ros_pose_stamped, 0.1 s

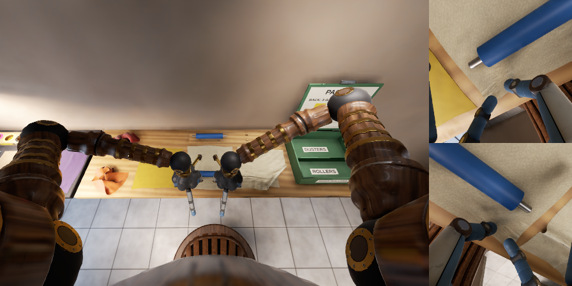R 405 -65 24, 2 -1 -100, -21 -98 0, 24, tips 0 -22 179, 146 0 158, 0 22 179, -146 0 157. L 407 131 24, 3 0 -100, 21 -98 0, 24, tips 0 22 179, 146 0 158, 0 -22 179, -145 0 158. Base. Head 0 56. Camera 108 0 871, 56 0 -83, 0 -100 0
right_pose: {position: {x: 0.4049, y: -0.0646, z: 0.0244}, orientation: {x: 0.995, y: -0.104, z: 0.013, w: 0.001}}
right_gripper: {position: 0.0242}
right_thumb: {thumb_x: 0.0000, thumb_y: -0.0219, thumb_z: 0.1790}
right_index: {index_x: 0.1459, index_y: 0.0000, index_z: 0.1575}
right_middle: {middle_x: 0.0000, middle_y: 0.0219, middle_z: 0.1790}
right_ring: {ring_x: -0.1461, ring_y: 0.0003, ring_z: 0.1574}
left_pose: {position: {x: 0.4073, y: 0.1307, z: 0.0241}, orientation: {x: -0.994, y: -0.107, z: -0.017, w: 0.000}}
left_gripper: {position: 0.0243}
left_thumb: {thumb_x: 0.0000, thumb_y: 0.0219, thumb_z: 0.1789}
left_index: {index_x: 0.1461, index_y: 0.0000, index_z: 0.1576}
left_middle: {middle_x: -0.0002, middle_y: -0.0220, middle_z: 0.1786}
left_ring: {ring_x: -0.1451, ring_y: 0.0000, ring_z: 0.1584}
base: {forward: 0.0000, left: 0.0000, turn_left: 0.000}
head: {pan: -0.001, tilt: 0.978}

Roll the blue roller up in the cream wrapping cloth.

right_pose: {position: {x: 0.4030, y: -0.0648, z: 0.0241}, orientation: {x: 0.999, y: -0.050, z: 0.017, w: 0.000}}
right_gripper: {position: 0.0237}
right_thumb: {thumb_x: 0.0000, thumb_y: -0.0226, thumb_z: 0.1793}
right_index: {index_x: 0.1456, index_y: 0.0000, index_z: 0.1578}
right_middle: {middle_x: 0.0000, middle_y: 0.0215, middle_z: 0.1789}
right_ring: {ring_x: -0.1461, ring_y: -0.0003, ring_z: 0.1572}
left_pose: {position: {x: 0.4055, y: 0.1309, z: 0.0239}, orientation: {x: -0.998, y: -0.050, z: -0.023, w: -0.002}}
left_gripper: {position: 0.0247}
left_thumb: {thumb_x: 0.0000, thumb_y: 0.0216, thumb_z: 0.1788}
left_index: {index_x: 0.1463, index_y: 0.0000, index_z: 0.1574}
left_middle: {middle_x: -0.0002, middle_y: -0.0222, middle_z: 0.1785}
left_ring: {ring_x: -0.1467, ring_y: 0.0000, ring_z: 0.1569}
